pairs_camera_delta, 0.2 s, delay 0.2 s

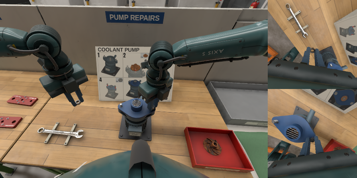R 72 63 447, 1 72 70, 81 -42 42, 16. L -202 41 412, 0 71 70, 72 -49 49, 16. Base. Head 3 45. Camera 531, 0 -71 -70

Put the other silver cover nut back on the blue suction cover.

R: position x=+0 y=+1 z=+2 rotation rx=+0.4 ry=+39.7 rz=+38.4 grip=-16 | L: position x=+0 y=-1 z=-1 rotation rx=-0.2 ry=+0.2 rz=+0.3 grip=-16 | head pan=+0.0 tilt=-0.1
